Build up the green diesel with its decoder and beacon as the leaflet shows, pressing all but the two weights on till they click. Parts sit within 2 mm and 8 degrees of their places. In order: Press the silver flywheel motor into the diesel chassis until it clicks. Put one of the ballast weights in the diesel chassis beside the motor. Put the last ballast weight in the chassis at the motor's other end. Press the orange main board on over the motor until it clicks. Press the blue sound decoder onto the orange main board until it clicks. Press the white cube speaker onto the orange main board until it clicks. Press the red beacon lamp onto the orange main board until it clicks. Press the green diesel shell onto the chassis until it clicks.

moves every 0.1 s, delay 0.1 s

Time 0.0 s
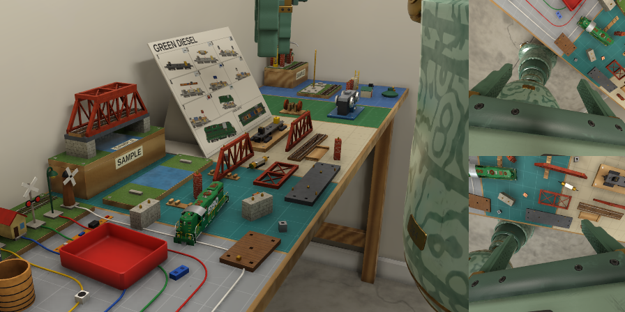C520 R522534497499600500502500600110e590461515 L508522403500600499501501600110e515465331

hold
B500499499
B500496497
B499492494
B499488491
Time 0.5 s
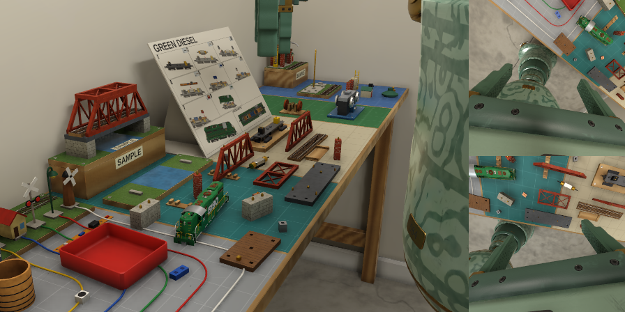C520 R523534498499600500502500600110e591461515 L508522404500600500502500600110e515465332

R501500501 B499484489
B498481486
B497478483
B497474480
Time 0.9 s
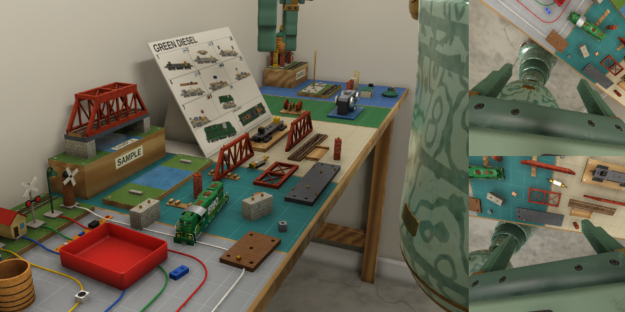C520 R528534508500600500506500600110e596461522 L509522415500600500506500600110e514465341

B497470478
L501499501 B497467476
B497465473
B496462471
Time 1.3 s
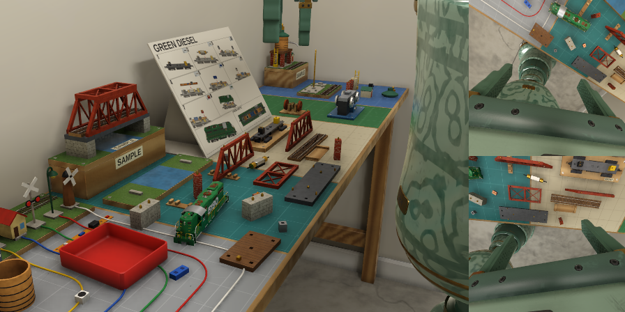C520 R538534526499600500513500599110e606461534 L513522435500600499513501599110e512465360

B495460470
B495458469
B495456467
B495454466
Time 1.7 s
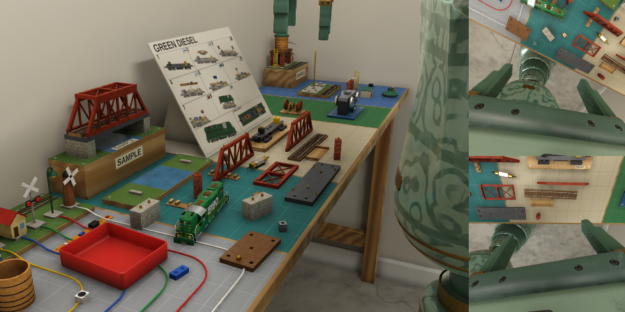C520 R554534549499600500522500597110e622461550 L520522460500600499522501597110e512465385

B495453465
B495452464
B494452464
B494452464
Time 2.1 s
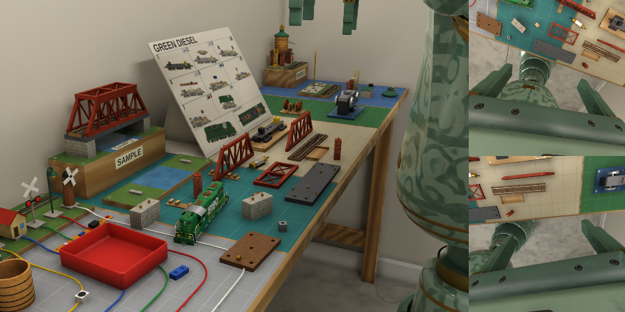C520 R574534574499600500533500594110e642461567 L531522489500600499533501594110e515465415

B494452464
B495452464
B495453464
B495454465
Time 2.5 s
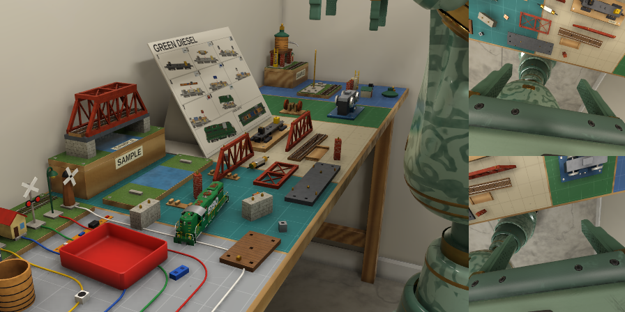C520 R598534596499600500543500590110e664461582 L546522517500600499543501590110e521465445

B495455467
B495457468
B495459469
B496461471
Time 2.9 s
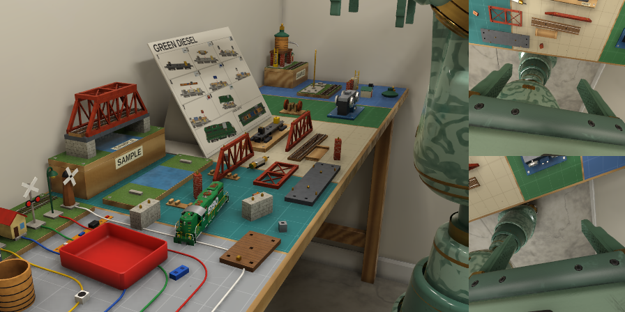C520 R622535614499600500552500585110e687461594 L562522541500600499552501585110e530465472

B496463472
B496466474
B497469477
B497472480
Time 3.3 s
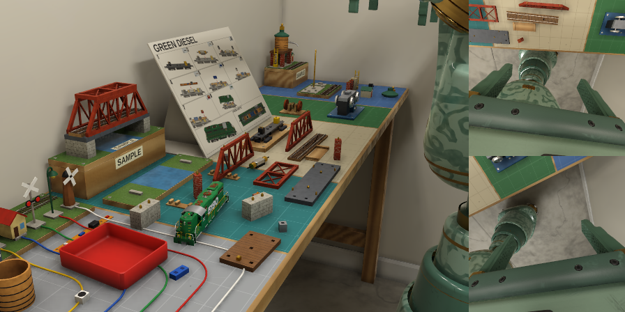C520 R642535627499600500559500581110e706461601 L577522559500600499559501581110e540465494

B498475481
B498479484
B498483487
B499487490
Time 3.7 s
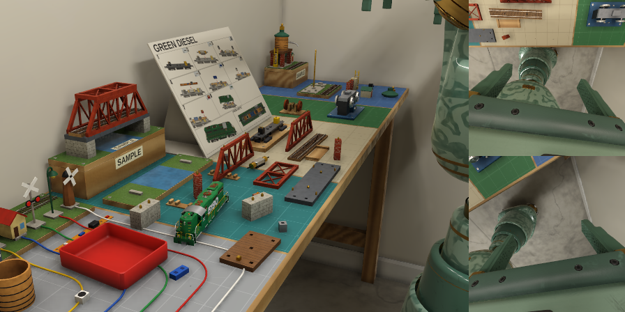C520 R656535635500600500563500577110e719461606 L587522570500600499563501577110e547465508

B499491493
B499494496
hold
hold
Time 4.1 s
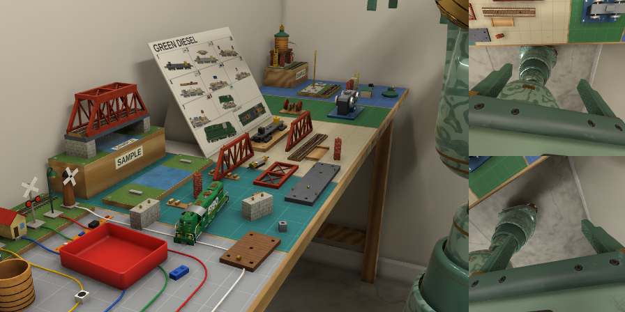C520 R661535637500600500565500576110e725461607 L591522573500600499565501576110e550465513

hold
L493505494500503500460
L485511489500506500460
L475518482500511500460
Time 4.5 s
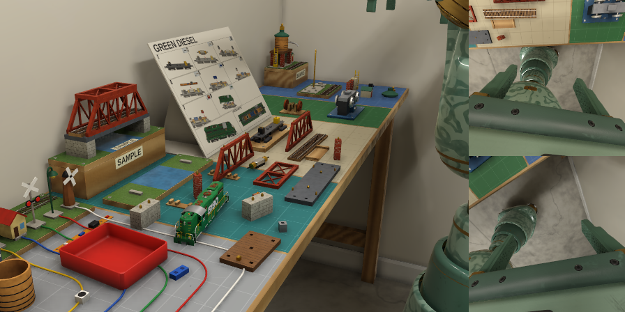C520 R661535637500600500565500576110e725461607 L588524572500600499567501574080e549466513

L466524476500515500460
L461528473500519500467
L459530471500523500500
L458530471500525501500
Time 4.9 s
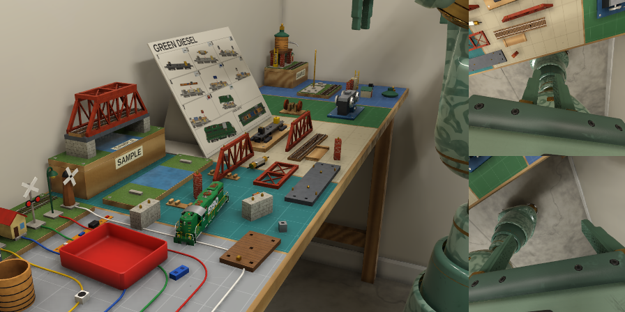C520 R661534637500600500565500576110e725461607 L573535561500600500584500555022e536476502

L458530471500527501500e475542462
L458530470500528500500e480545459
L458531470500528500500
L458531471500528501500
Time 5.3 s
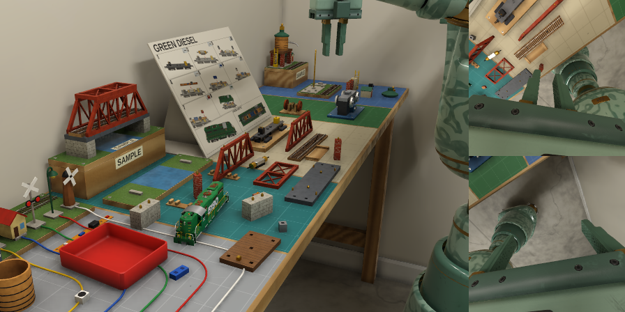C520 R661534637499600500565500576110e725461607 L555548548501600500599499516022e525495485

L458531471500528501500
L458530471500528501500
L458531471500527501500
L459532472500524501500
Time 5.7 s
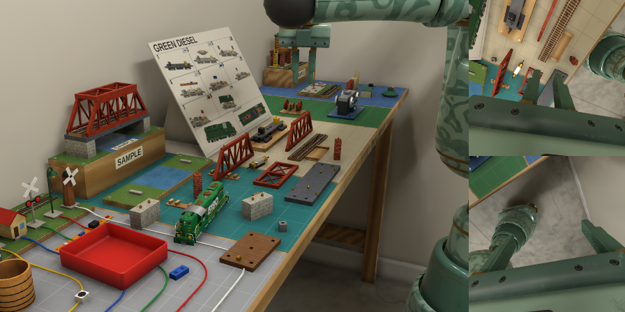C520 R661534637500600500565500576110e725461607 L537563534501600500597499474022e523510465

L460533472500522501500
L462534475500519501500
L468533479501515501500
L478529485501509501500
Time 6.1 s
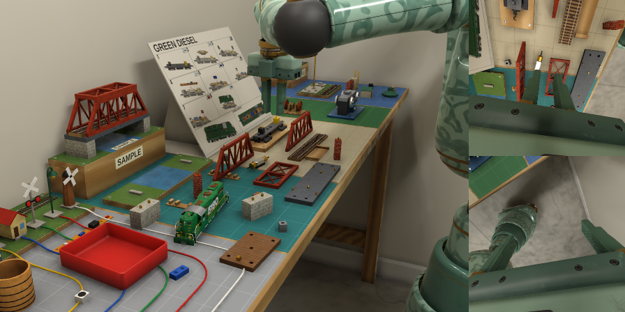C520 R661534637500600500565500576110e725461607 L520578522501600500584499445022e526520452

L487522492
L495511498
hold
hold
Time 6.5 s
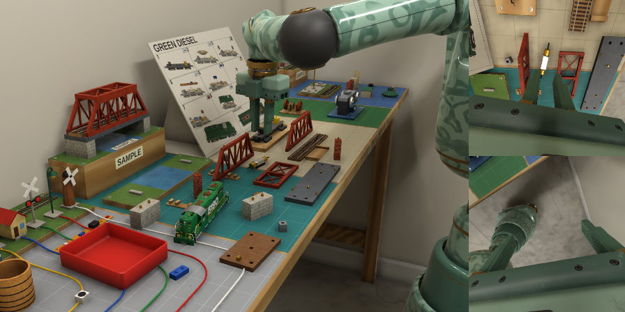C520 R661534637500600500565500576110e725461607 L515586519500600500581500441022e528524448

hold
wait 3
L501499501
hold
hold
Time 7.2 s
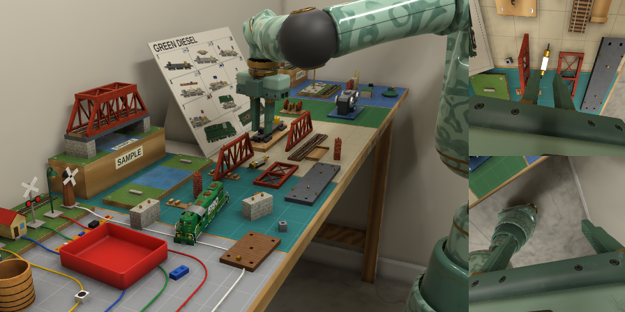C520 R661534637500600500565500576110e725461607 L515585519500600500581500441022e528524448

hold
L497502499
L494506499
L496517499
L499528500
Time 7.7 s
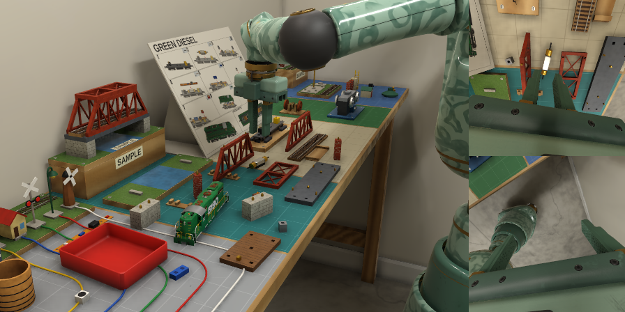C520 R661534637500600501565500576110e725461607 L514588519500600500581500441022e528524448

L499533500
L500533500
L500525500
L500516500
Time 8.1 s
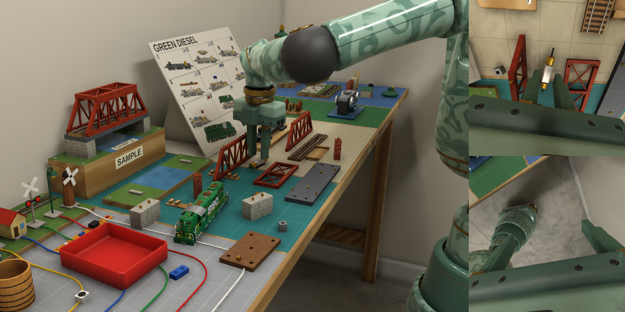C520 R661534637500600500565500576110e725461607 L514602519500600500581500441022e530530450

L500509500
L500504500
hold
L501500499
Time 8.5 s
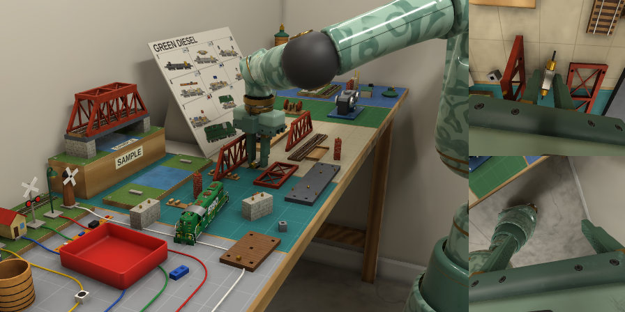C520 R661534637500600501565500576110e725461607 L514605519500600500581500441022e530533451

L501500499500500500478
hold
hold
hold
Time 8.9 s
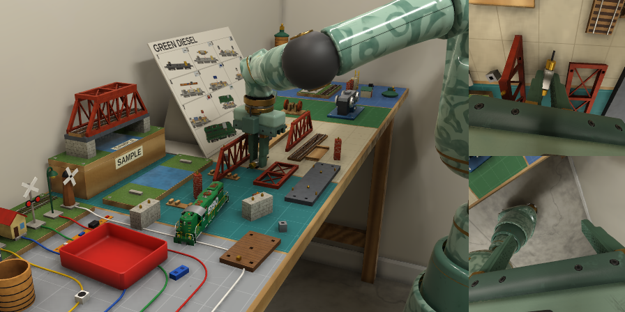C520 R661534637500600500565500576110e725461607 L514605519500600500581500441014e530533451

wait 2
L500489500
L500477500
L501463502
L502453507
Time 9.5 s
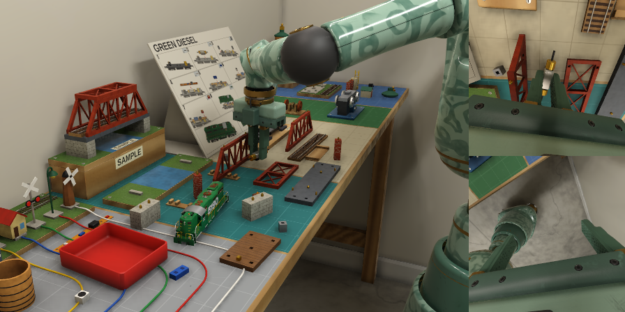C520 R661534637500600500565500576110e725461607 L514599519500600500581500441014e530531450

L505455523499497500500
L509464541499495499500
L512477553500494499500
L513488558500493500500
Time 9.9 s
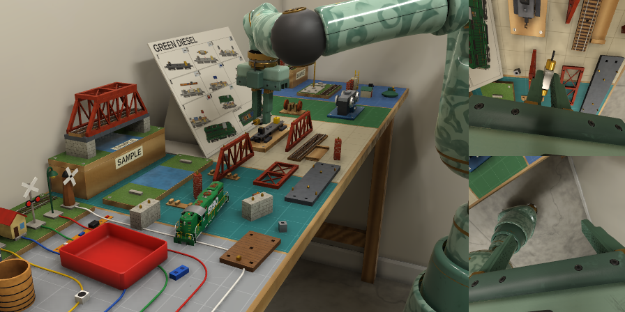C520 R661534637500600501565500576110e725461607 L516581532500600500584500445014e526524458

L513497559500492500500
L512503559501493500500
L511511554501495501500
L510519547501497501500
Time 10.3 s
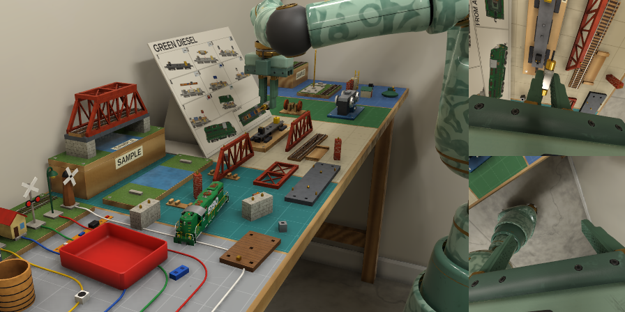C520 R661534637500600501565500576110e725461607 L521581558501600499589499454014e526525483

L507523530
L503521513
L501513504
hold
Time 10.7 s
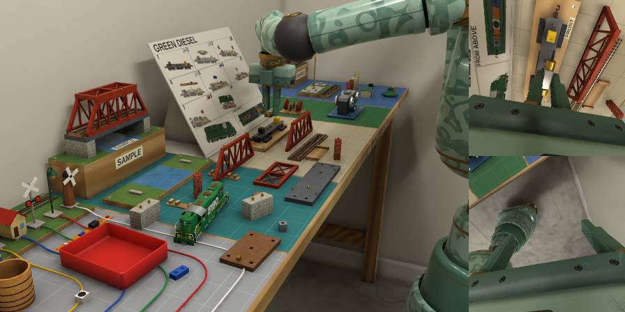C520 R661534637500600501565500576110e725461607 L524590569500600500590500456014e530529497

hold
hold
hold
hold
L499500498
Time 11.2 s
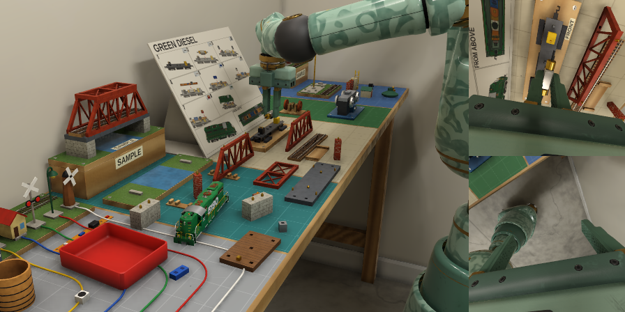C520 R661534637500600500565500576110e725461607 L524591569500600500590500456014e531530497

hold
hold
hold
L499504502
